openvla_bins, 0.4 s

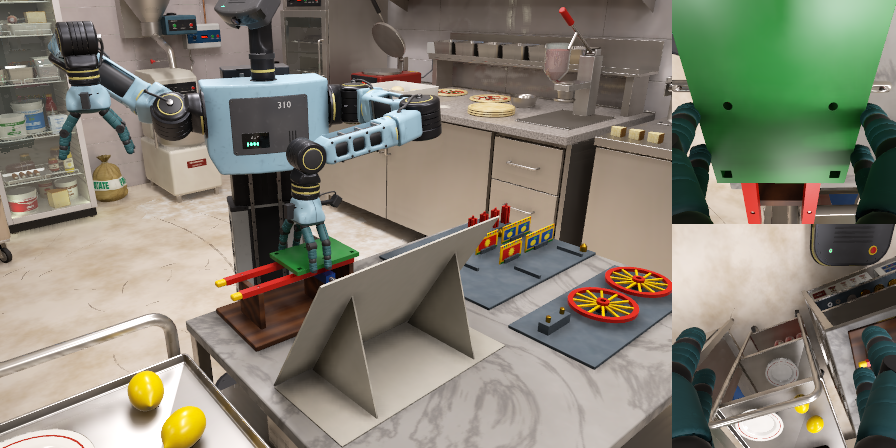R -503 -159 1190, 2 93 37, 96 -12 25, 112, tips 19 -66 131, 19 66 131, -19 66 131, -19 -66 131. L -68 68 1230, -3 94 33, 58 28 -77, 112, tips 18 63 132, 19 -68 130, -19 -68 130, -19 63 131. Base. Camera 645, -2 -93 -37

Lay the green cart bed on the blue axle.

128 128 128 128 128 128 255 128 128 128 128 128 128 128 128 128 128 128 128 128 132 130 128 128 128 228 128 128 128 128 128 128 128 128 128 128 128 128 128 128 128
